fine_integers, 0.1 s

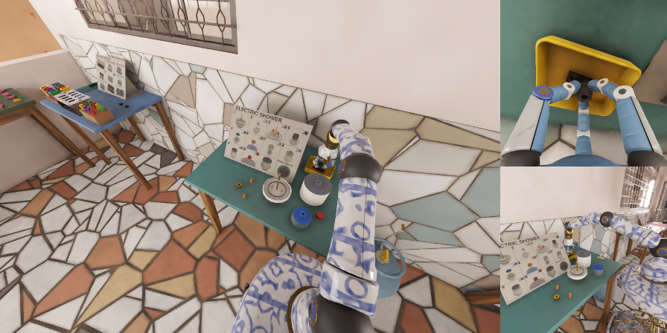R 709 14 858, 7 1 -100, 44 90 4, 15, tips 0 -14 146, 13 8 146, -15 8 146. Base. Camera 14 177 1527, 63 22 -75, 33 -94 0
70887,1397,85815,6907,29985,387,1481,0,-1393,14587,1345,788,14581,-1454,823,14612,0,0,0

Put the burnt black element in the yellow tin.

70870,1411,85654,6909,29998,393,46,0,-993,14487,845,488,14381,-854,523,14412,-5,4,2
